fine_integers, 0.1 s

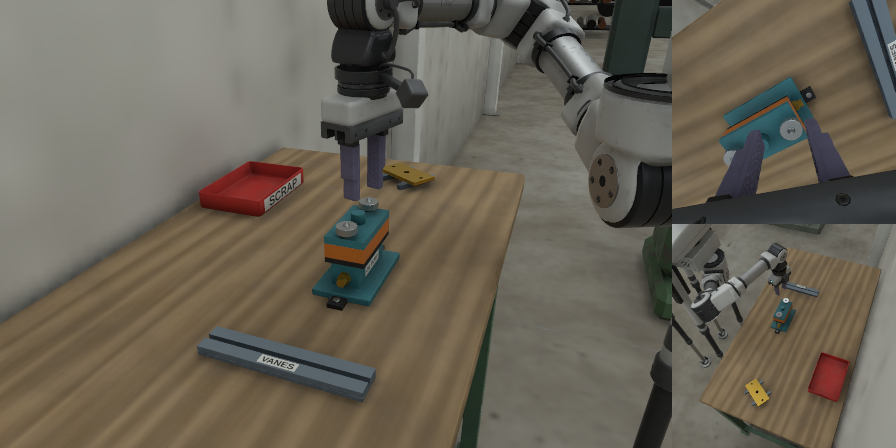R 570 38 1054, 0 0 -100, 29 96 0, 40. Base. Camera 347 662 1316, 35 -83 -43, -92 -38 -2
57009,3786,105425,-4622,-31025,5,4035,0,0,0

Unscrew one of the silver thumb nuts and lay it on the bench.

57619,1985,105433,-10849,-29443,-28,4035,-10,-5,0
